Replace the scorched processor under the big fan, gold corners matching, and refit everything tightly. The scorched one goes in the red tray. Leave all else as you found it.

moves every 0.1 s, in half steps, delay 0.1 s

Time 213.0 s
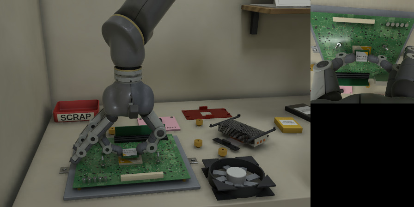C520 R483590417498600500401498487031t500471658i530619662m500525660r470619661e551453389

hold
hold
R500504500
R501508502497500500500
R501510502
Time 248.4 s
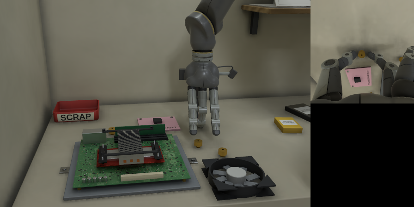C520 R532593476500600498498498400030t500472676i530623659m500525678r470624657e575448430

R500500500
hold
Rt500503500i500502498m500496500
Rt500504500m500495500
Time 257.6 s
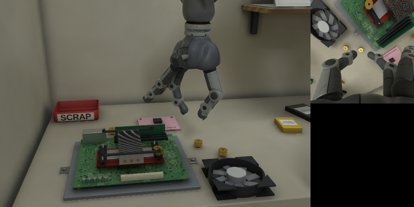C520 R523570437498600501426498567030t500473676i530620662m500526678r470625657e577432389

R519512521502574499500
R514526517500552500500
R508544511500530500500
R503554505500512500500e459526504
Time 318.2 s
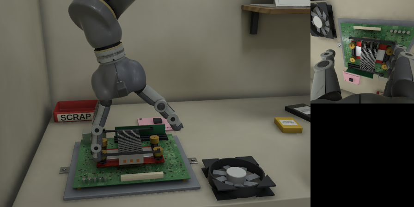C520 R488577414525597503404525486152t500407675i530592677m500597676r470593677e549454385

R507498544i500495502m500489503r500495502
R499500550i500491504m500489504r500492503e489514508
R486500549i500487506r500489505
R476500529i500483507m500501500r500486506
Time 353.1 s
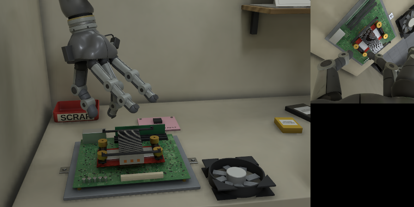C520 R469565422520597486577475442039t500462676i530624657m500525678r470621660e533482372

R494512502495508496500t500502499i500499501m500495499r500503497
R496512501498504497500t500503500i500501500m500499500r500504497
R497514502499502498500t500502499i500500501m500498499
R498516501t500506499i500497503m500495498r500502498
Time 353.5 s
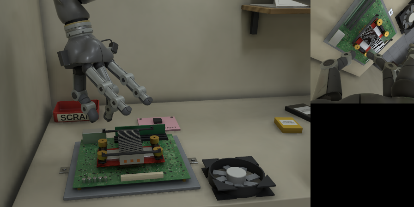C520 R467568423523596482573471438030t500469676i530625657m500522678r470622659e531486377

R500516500t500501500i500499501m500501500r500502498
R502516499t500502499i500499501m500498499r500499501
R500518500t500501500i500503497m500504501r500501499
R500518500
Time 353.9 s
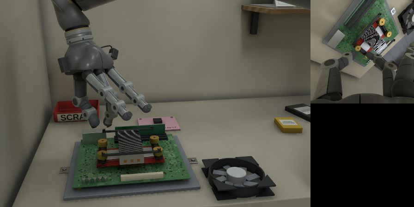C520 R467571423522596481573471438026t500472675i530623659m500521677r470624658e530488378

Rt500501501
Ri500503497m500502501
Ri500504496
R500500500
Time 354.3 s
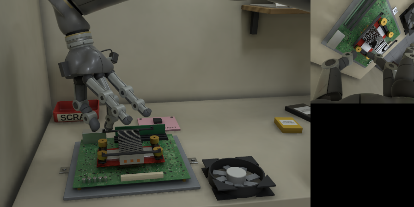C520 R467573423522596481573471438028t500473676i530622659m500525678r470624657e530490377

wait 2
R500516500500492500500
R500530500500484500500i500503497
R498536501500478500500
R499534498500472500500i500504496
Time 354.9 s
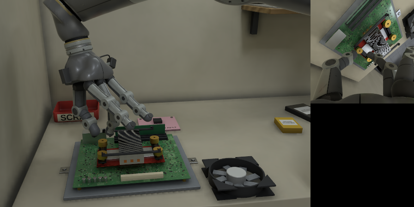C520 R467578423524596483578471445028t500473676i530622660m500525678r470624657e529491377

R500530500500472500500
R499526498500474500500i500503497
R500516500500484500500
hold
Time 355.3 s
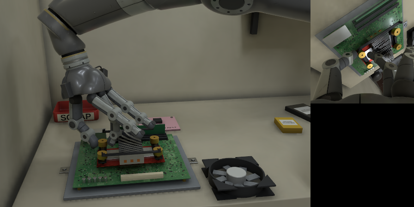C520 R467584423527596488588470462028t500473676i530621660m500524678r470624657e528495378

hold
Rt500505500m500496500
Rm500495500
Rt500505500
Rt500500499m500495500
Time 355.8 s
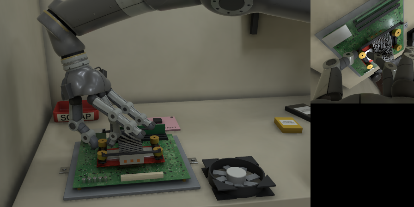C520 R467584423527596488588471462023t500476676i530620661m500522678r470624657e528495377

Rt500501500m500499500
Rt500514495i500502498m500481492r500497503
Rt500527488i500499501m500463480r500493506
Rt500536481i500495504m500452468
R500498500500504500500t500534482i500493505m500452469r500492506
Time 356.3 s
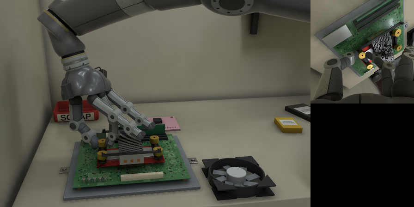C520 R467584423527596488588471462017t500478676i530619662m500518678r470622659e528495377

R501498502500520500500i500492506r500492506
R501498502500536500500i500492505r500492506
R503498500500544500500i500492505r500492505
R503498500500542500500t500532484r500492505
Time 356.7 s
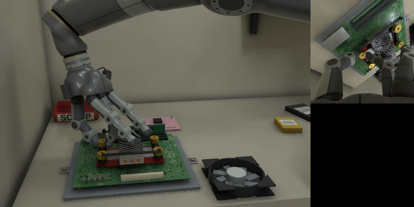C520 R467584423524596485581471449015t500480675i530611668m500518677r470613667e528495377

R503498500499526498500i500493504r500492505
Ri500494503r500492505
hold
Ri500495502r500496502
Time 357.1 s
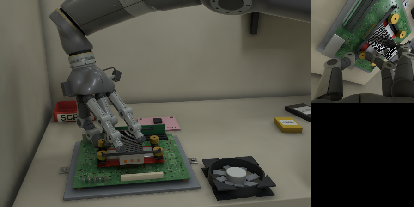C520 R467584423521596480569471434015t500480675i530602673m500518677r470603673e528495377

R502498499500504500500i500495502
R503498500500526500500
R503498500499546498500i500496502r500498501e501504492
R503496500499534498500
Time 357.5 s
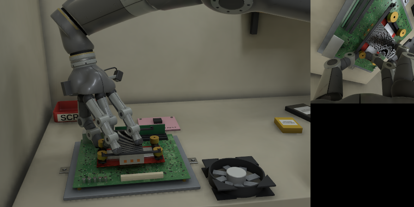C520 R467584423519596479564472428015t500480675i530597675m500518677r470599675e528494377

R502496499497514500500
R499498498498504501500
hold
hold
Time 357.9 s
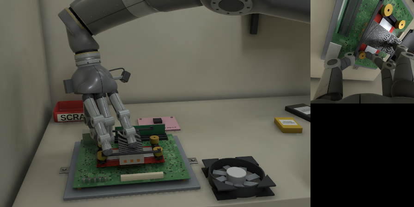C520 R467584423515596476552471420015t500480675i530595676m500518678r470598675e528495376

Rt500525489m500461478r500499500
R499498498500496500500t500509497m500486495
R499498498500468500500t500499500m500501500r500501500
R498498497497440500500t500498500m500502500r500501500
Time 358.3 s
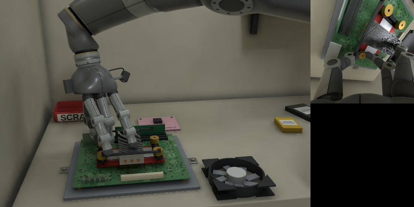C520 R467584423516596477554472421016t500479675i530595676m500518678r470597675e528495376

R499500498499428498500t500497500m500503500
R498500497500430500500m500502500
R499498496500456500500
R502498499500486500500t500499499
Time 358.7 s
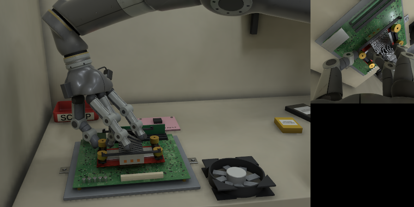C520 R467584423526596487585471456022t500476675i530594677m500521678r470598675e528495377

hold
R500500500500500500500
Rt500502501i500530480m500496500r500526482
Rm500495500
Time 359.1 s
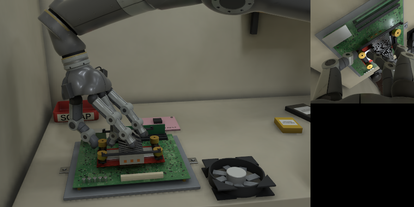C520 R467584423527596488588471462024t500475674i530594677m500522678r470598675e528495377

Rm500495500r500522484
Rt500499500m500499499
Rt500511496i500500501m500480492r500500499
Rt500524489i500497503m500463479r500495504
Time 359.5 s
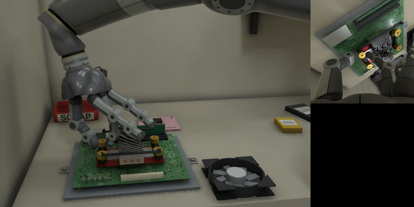C520 R467584423527596489588471462020t500476676i530622658m500519679r470623659e528495377

R500500500500504500500t500533483i500492506m500451468r500493506
R500500503500520500500i500492506m500453469r500492506
R501500502500536500500i500492506m500452469r500492506
R501498502500544500500t500530485i500492505r500492506
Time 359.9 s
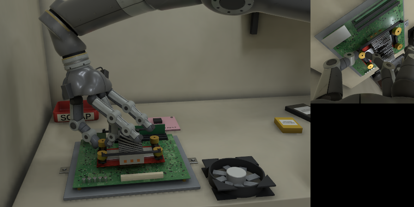C520 R467584423526596487585471456015t500479674i530617663m500517677r470617663e528495377

R501498502500542500500i500492505r500492505
R501498502499526498500i500492505r500492505
Ri500492505r500492505
Ri500492504r500492505
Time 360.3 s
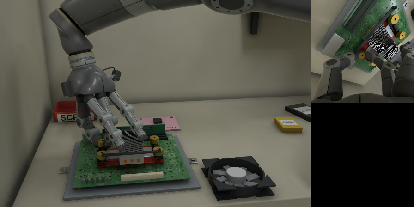C520 R467584423521596480570471434015t500479674i530608669m500517677r470607670e528495377

R500498500500500500500i500492504r500492504
Ri500493504r500495503
hold
R501498502500506500500i500496502r500497501
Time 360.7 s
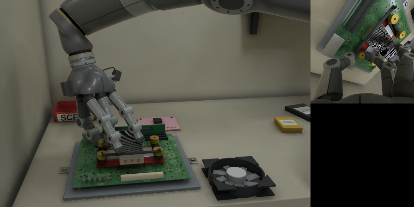C520 R467584423521596480570471434015t500479674i530599674m500517677r470599675e528495377

R501498502500528500500m500451468r500499500
R501498502499548498500e500506493
R501498502499534498500r500498501
R500498500500512500500
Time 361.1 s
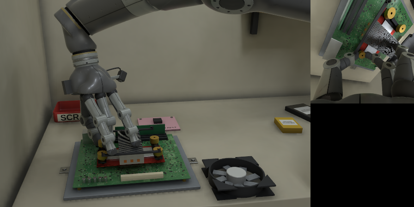C520 R467584423517596477556471422015t500479674i530595676m500517677r470597675e528495376

hold
hold
Rt500523490m500461478r500499500
R499498498498496501500t500508497m500486494
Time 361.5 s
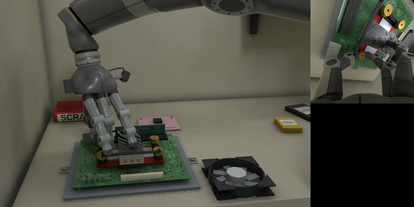C520 R467584423516596476553472420015t500479674i530595676m500517678r470596676e528495375

R499498498498470501500t500499500m500501500r500501500
R499500498499442498500t500498500m500502500r500501500
R499500498499428498500t500498500m500503500
R498500497500430500500
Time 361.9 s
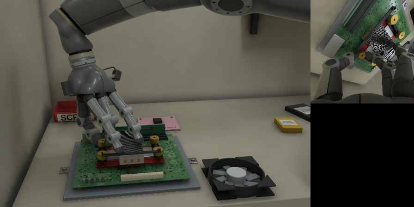C520 R467584423523596482574471440020t500477674i530595676m500520678r470597676e528495377

R499498498500456500500t500499500
hold
R501500502
Ri500510495m500503500r500509495
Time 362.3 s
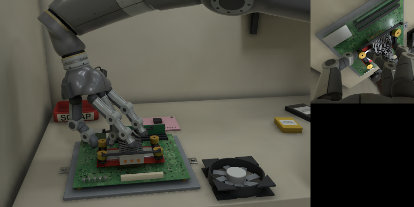C520 R467584423527596488588471462022t500476674i530595676m500521678r470597676e528495377

Rt500501501i500530481m500496500r500528481
hold
hold
Rt500503501m500500499
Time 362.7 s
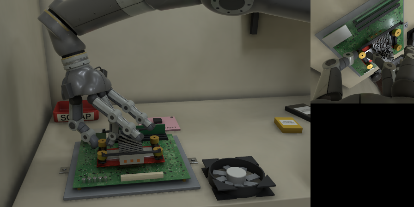C520 R467584423527596488588471462021t500476675i530621660m500519678r470621660e528495377

Rt500510497i500499501m500482493r500499501
Rt500523490i500494505m500463480r500494505
R500500500500502500500t500532483i500493506m500451468r500493506
R500500500500518500500i500492506m500452469r500492506
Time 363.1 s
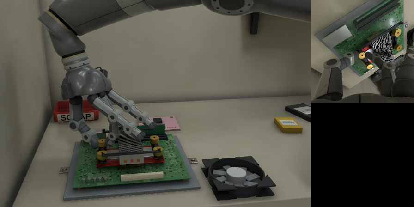C520 R467584423527596488588471462016t500478675i530621660m500517677r470621660e528495377

R501500502500536500500t500531484i500492506m500451469r500492506
R501498502500544500500t500530485i500492506r500492506
R501498502500542500500i500492505r500492505
R501498502500526500500i500492505r500492505
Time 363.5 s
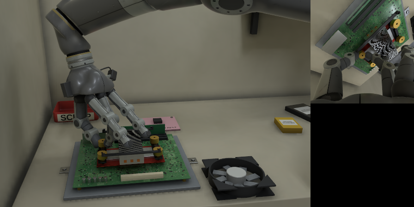C520 R467584423522596482575471440015t500480674i530612667m500517677r470612667e528495377

Ri500492505r500492505
R500498500499502498500i500492505r500492505
Ri500493504r500493504
hold
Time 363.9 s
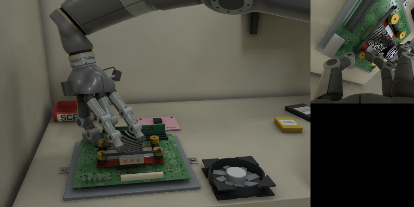C520 R467584423521596480570471435015t500480674i530602673m500517677r470602673e528495377

R500498500500506500500
R501498502500528500500i500498501r500498501
R503498500499548498500
R501498502499534498500
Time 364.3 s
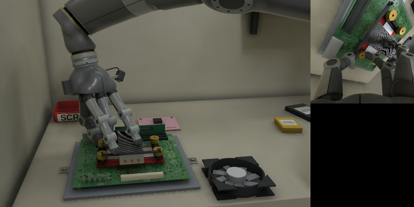C520 R467584423517596477560471425015t500479674i530599675m500517677r470599675e528494377

R500498500500512500500
R499498498500504500500
hold
Rt500523490i500499500m500461479r500499500
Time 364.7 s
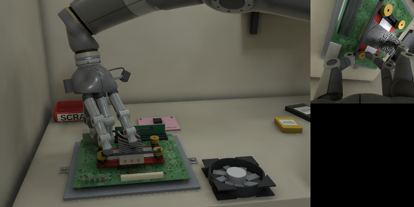C520 R467584423516596476552471420015t500479674i530598675m500518678r470598675e528494376

Rt500508497m500485494
R499500498500496500500t500499500i500501500m500501500r500501500
R499500498500468500500t500498500i500501500m500502500r500501500
R499500498500440500500t500497500m500503500
R499500498500428500500
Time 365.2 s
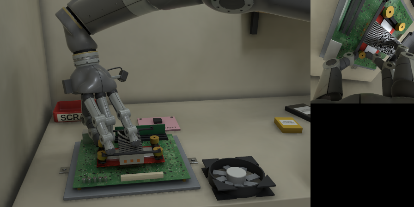C520 R467584423518596478561471426019t500477674i530599675m500520678r470599675e528494377

R498500497499430498500e502506496
R499500498499458498500
R500500500500488500500i500506497m500503500r500506497
Rt500500501i500514491r500514491
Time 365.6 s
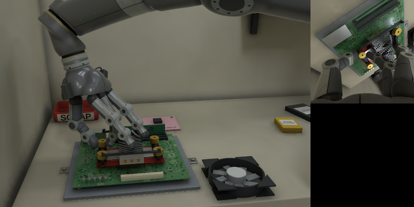C520 R467584422527596488588471462023t500475674i530598675m500521678r470598675e528495377

Rt500499501i500515491r500519487
Ri500521484m500497500r500521484
Rt500503501m500495500
hold
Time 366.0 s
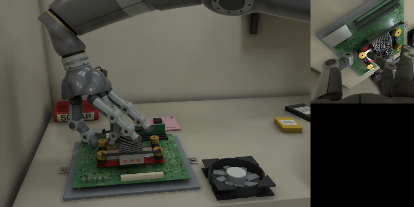C520 R467584423526596488588471462025t500475675i530615665m500523678r470616664e528495377

Rt500504500m500495500
Rt500503499m500495498
Rt500516494i500503497m500475489r500497503
Rt500528487i500499500m500458476r500494505
Rt500533483i500496503m500452469r500493506
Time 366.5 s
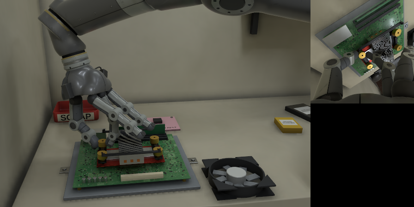C520 R467584423526596488588471462018t500477676i530618662m500518678r470624657e528495377

Ri500495504r500492506
R500498500500514500500t500532483i500496503m500451468r500492506
R501498502500534500500r500492506
R501498502499544498500t500531484i500498501r500492505
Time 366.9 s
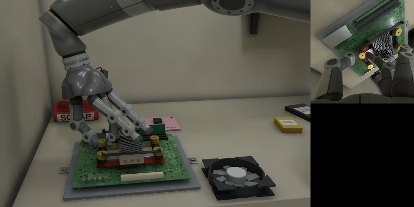C520 R467584423525596487586472458015t500480674i530611668m500518677r470615664e528495377

R503498500499544498500r500492505
R503498500499530498500i500498501r500492505
R502498499499512498500i500496502r500492505
Ri500495503r500492504
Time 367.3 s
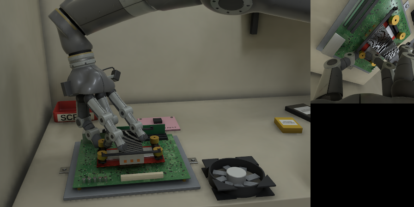C520 R467584423521596480571471435015t500480674i530608670m500518677r470606671e528495377

Ri500495503r500493504
R502498499500504500500i500495503r500495502
R502498499500524500500r500496502
R503498500499546498500
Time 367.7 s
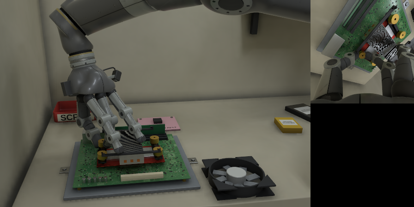C520 R467584423520596480570472434015t500480674i530603673m500518677r470597675e528495377

R501498502499540498500
hold
hold
R499498498t500527487m500457474
